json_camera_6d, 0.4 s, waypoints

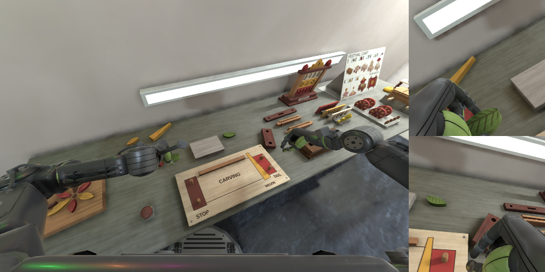R 335 49 571, -38 63 68, -4 -75 66, 0, tips 15 38 124, 16 56 126, 6 43 74, -10 40 66, -21 39 60. L -137 88 557, 20 56 80, 34 73 -59, 17, tips 15 -25 124, 15 -68 125, 6 -45 62, -10 -43 56, -22 -42 51. Base. Head 0 49. Camera 1328, 0 -66 -75
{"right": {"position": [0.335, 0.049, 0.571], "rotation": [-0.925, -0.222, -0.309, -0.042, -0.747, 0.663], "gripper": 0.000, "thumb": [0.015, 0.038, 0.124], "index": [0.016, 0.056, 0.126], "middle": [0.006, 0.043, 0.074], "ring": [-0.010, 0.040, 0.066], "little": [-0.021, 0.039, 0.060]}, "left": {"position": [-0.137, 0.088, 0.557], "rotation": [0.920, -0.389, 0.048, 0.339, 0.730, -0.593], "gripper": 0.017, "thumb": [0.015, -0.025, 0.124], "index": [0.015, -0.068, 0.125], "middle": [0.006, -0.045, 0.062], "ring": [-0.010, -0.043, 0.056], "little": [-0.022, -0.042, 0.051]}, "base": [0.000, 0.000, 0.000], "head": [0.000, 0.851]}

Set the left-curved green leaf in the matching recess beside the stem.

{"right": {"position": [0.335, 0.050, 0.570], "rotation": [-0.925, -0.222, -0.308, -0.042, -0.747, 0.663], "gripper": 0.000, "thumb": [0.015, 0.038, 0.125], "index": [0.016, 0.056, 0.126], "middle": [0.007, 0.043, 0.075], "ring": [-0.010, 0.040, 0.067], "little": [-0.021, 0.039, 0.060]}, "left": {"position": [-0.293, 0.128, 0.530], "rotation": [0.973, -0.180, -0.142, 0.050, 0.772, -0.634], "gripper": 0.001, "thumb": [0.017, -0.043, 0.120], "index": [0.018, -0.051, 0.120], "middle": [0.006, -0.044, 0.063], "ring": [-0.010, -0.042, 0.056], "little": [-0.022, -0.041, 0.051]}, "base": [0.000, 0.000, 0.000], "head": [0.000, 0.849]}
